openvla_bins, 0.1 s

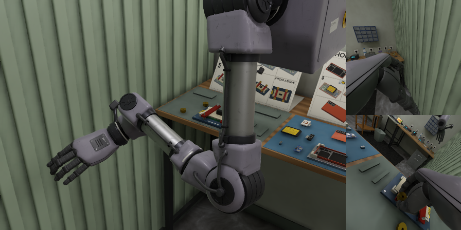R 270 -30 1589, 2 88 47, -48 42 -77, 19, tips 15 29 124, 22 64 125, 5 63 125, -11 40 63, -27 38 57. L -264 125 982, -57 59 57, 63 -12 77, 96, tips 15 12 123, 26 -105 124, 5 -106 125, -16 -106 122, -40 -102 103. Base. Camera 1630, -1 -88 -47

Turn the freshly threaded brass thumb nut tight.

128 128 128 130 165 148 12 128 128 128 128 128 128 128 128 128 128 128 128 128 128 128 128 128 128 128 128 128 255 128 128 128 128 128 128 128 128 128 128 128 128 128 128 128 128 128 128
